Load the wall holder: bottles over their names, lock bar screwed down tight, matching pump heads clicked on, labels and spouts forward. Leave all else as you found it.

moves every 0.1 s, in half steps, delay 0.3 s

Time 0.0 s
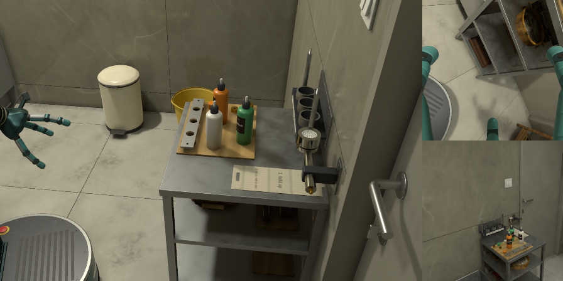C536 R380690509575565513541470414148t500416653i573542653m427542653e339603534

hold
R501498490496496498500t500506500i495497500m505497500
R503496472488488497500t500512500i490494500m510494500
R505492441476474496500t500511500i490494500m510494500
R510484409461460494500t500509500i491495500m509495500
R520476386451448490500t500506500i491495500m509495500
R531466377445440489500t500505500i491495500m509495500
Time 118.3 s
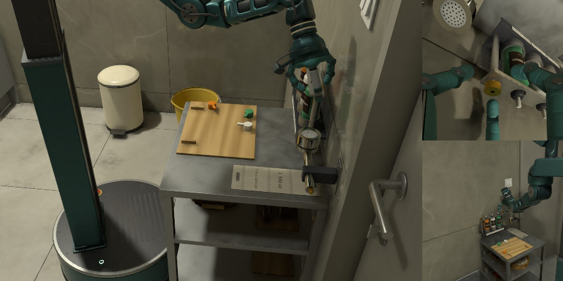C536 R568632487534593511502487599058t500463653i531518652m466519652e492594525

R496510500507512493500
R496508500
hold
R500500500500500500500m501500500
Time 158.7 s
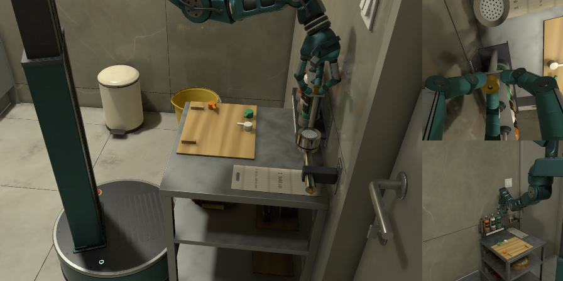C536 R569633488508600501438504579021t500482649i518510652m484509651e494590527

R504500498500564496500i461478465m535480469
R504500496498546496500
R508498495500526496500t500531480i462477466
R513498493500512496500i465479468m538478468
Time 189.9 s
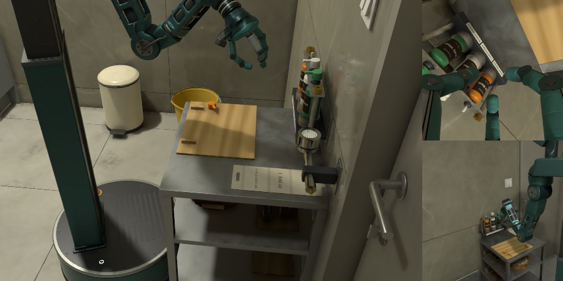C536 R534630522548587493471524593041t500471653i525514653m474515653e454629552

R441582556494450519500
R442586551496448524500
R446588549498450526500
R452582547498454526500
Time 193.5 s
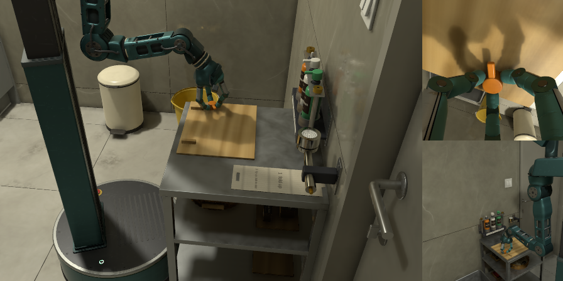C536 R503684552512599510405508530025t500480653i518510653m482511653e414633558

R500470500
R503460494500508498500
R507458485500518496500
R512464477497532494500
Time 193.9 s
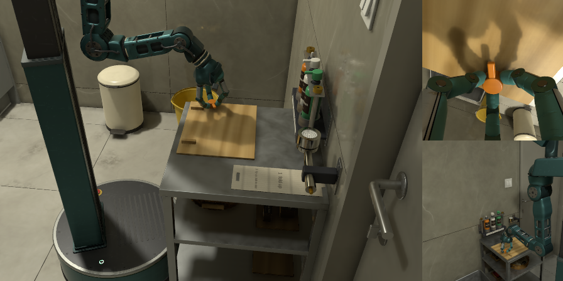C536 R503681552512599510405508530022t500481652i517510652m483510652e414633558

R515472466497544490500
R516482456499552490500
R513492449499556494500
R513506449502556500500
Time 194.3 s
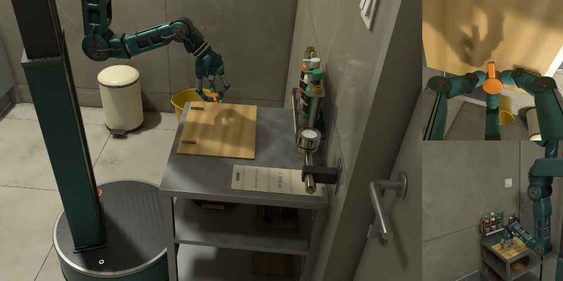C536 R505673548517598507412512546022t500481652i517510652m483510652e415633558

R514518451504554504500
R510524459505548508500
R507526469505536510500
R504532482503522508500
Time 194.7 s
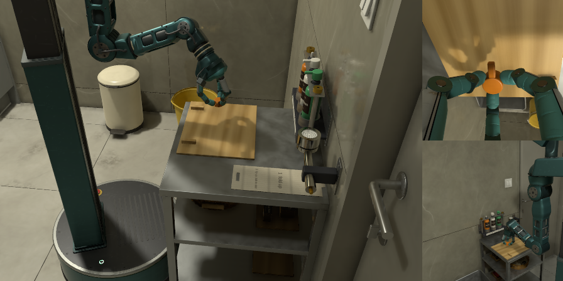C536 R508673537521598500439514578022t500481652i517510652m483510652e419634557

R501534492500510504500
R500530498500504502500
R500526500
R500516500
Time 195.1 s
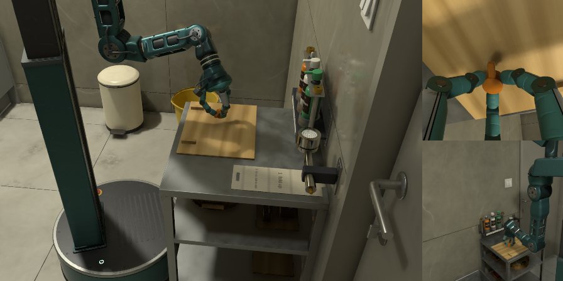C536 R509678531516599499457508590022t500481652i517510652m483510652e428634556

hold
hold
Ri484491491m515492492
Rt500509496i488493494m511494495
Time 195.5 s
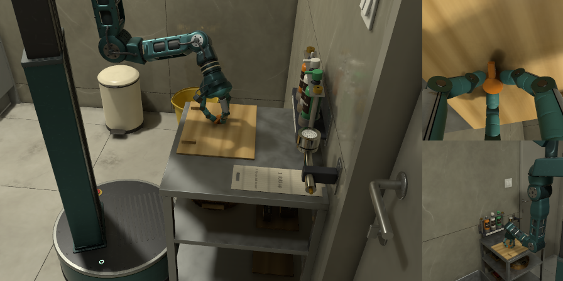C536 R509684530515599498459508591022t500481652i517510652m483510652e428634556

Rt500503499i496498498m504498498
Rt500499500i501500500m499500500
Rt500499500i501501500
Rt500498500i501501500m499501500
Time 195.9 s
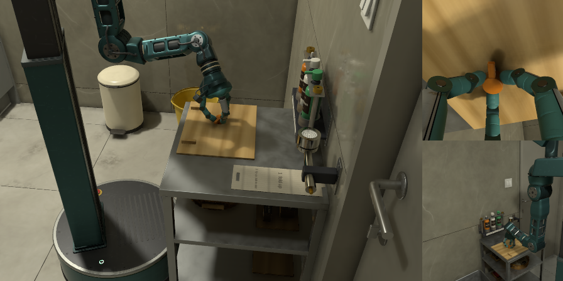C536 R509684530515599498459508591022t500481652i517510652m483510652e428634556

Rt500498500i502501500m498501500
Rt500496500i503502500m497502500
hold
hold
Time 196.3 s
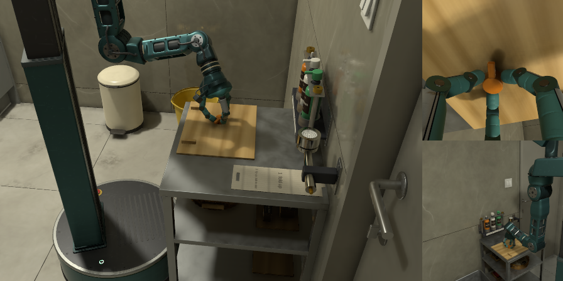C536 R509684531515599498459508591027t500479652i519511652m481511652e428634556

Rt500499500
R500496500t500499500
R500482500
R500470500500498498500m499500500
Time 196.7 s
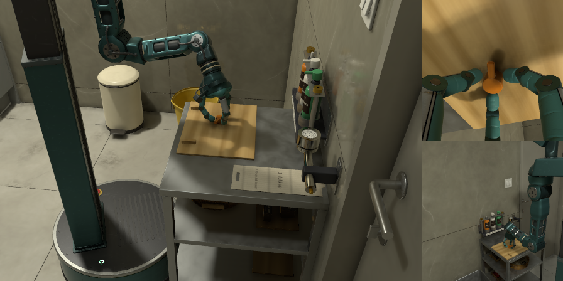C536 R509684531515599498459508591033t500475652i522513652m479512652e428634556

R500468502497496490500
R498476500494490482500
R498486498498478478500
R500494498506466481500
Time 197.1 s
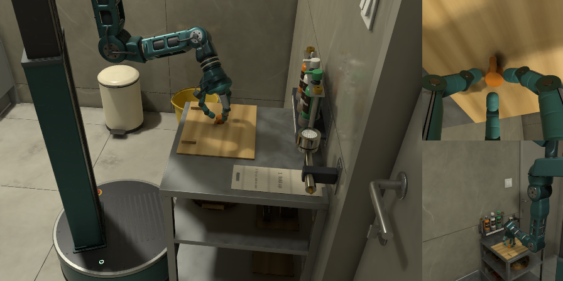C536 R509680531516599498458508591034t500474652i522513652m478512652e428634556

R500500496520462498500
R503504494532464515500
R505504493534466521500
R504506496530470521500
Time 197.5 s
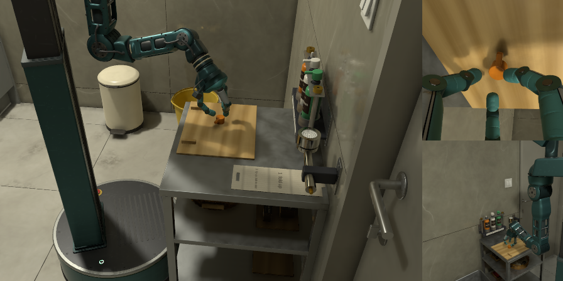C536 R509677531529596505443513581034t500474652i522513652m478513652e419634558

R502514498520478516500
R500522500511488509500
R498526500506496503500
R498526500
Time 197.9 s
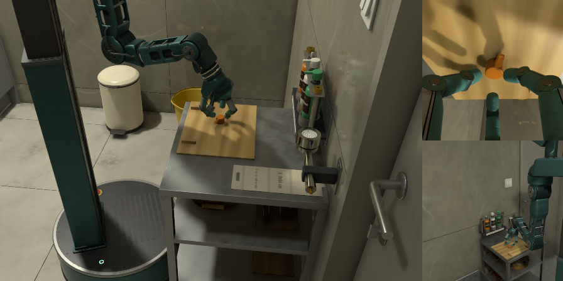C536 R509678530511594531426486566034t500474652i522513652m478513652e431634554

R500516500500500500500
hold
hold
hold
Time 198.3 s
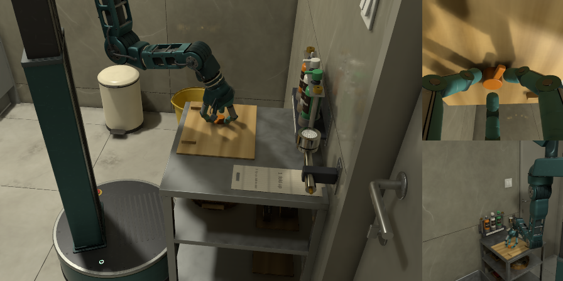C536 R509683530507593536424482563034t500474652i522513652m478513652e434633552

Rt500503500i498499500m502499500
Rt500505500i496498500m504498500
Rt500505500
Rt500505500i496497500m504498500
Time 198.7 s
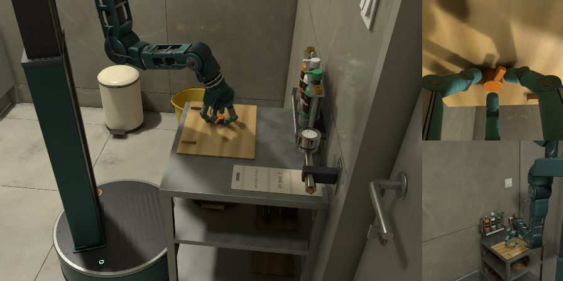C536 R509684530507593535424482562034t500474652i522513652m478513652e434633552

Rt500505500i495497500m504498500
Rt500501500i499499500m501499500
Rt500508496i489494494m511494494
Rt500516491i479488487m520488487
